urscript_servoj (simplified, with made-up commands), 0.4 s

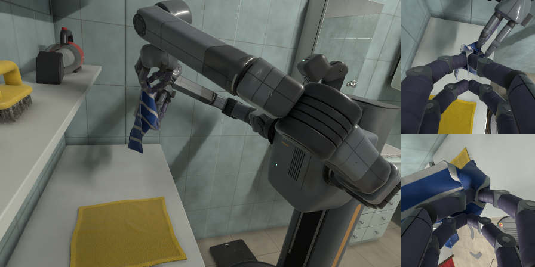R joints -25 83 45 99 -58 81 -56, 563 -377 1139, 39 60 -70, -26 -65 -71, 0, tips 22 3 173, 22 22 174, -22 4 177, -22 -8 177. L joints 122 14 -92 65 -46 69 -116, 595 -232 1306, 12 -66 -75, -99 -17 0, 0, tips 22 7 177, 22 -11 177, -22 -5 177, -22 7 177. Torso joints 554. Camera 690 588 1445, -32 -88 -35, -95 30 11
right: servoj([-0.4295, 1.4430, 0.7934, 1.7283, -1.0162, 1.4215, -0.9856])
right: rq_move(255)
right: set_thumb([0.022, 0.003, 0.173])
right: set_index([0.022, 0.022, 0.174])
right: set_middle([-0.022, 0.004, 0.177])
right: set_ring([-0.022, -0.008, 0.177])
left: servoj([2.1225, 0.2375, -1.6090, 1.1389, -0.8058, 1.2069, -2.0177])
left: rq_move(255)
left: set_thumb([0.022, 0.007, 0.177])
left: set_index([0.022, -0.011, 0.177])
left: set_middle([-0.022, -0.005, 0.177])
left: set_ring([-0.022, 0.007, 0.177])
set_torso([0.554])

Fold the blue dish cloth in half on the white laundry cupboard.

right: set_thumb([0.022, 0.022, 0.162])
right: set_index([0.022, -0.008, 0.161])
right: set_middle([-0.022, -0.033, 0.153])
right: set_ring([-0.022, 0.029, 0.154])
left: rq_move(254)
left: set_thumb([0.022, -0.021, 0.160])
left: set_index([0.022, 0.030, 0.153])
left: set_middle([-0.022, 0.033, 0.152])
left: set_ring([-0.022, -0.030, 0.153])
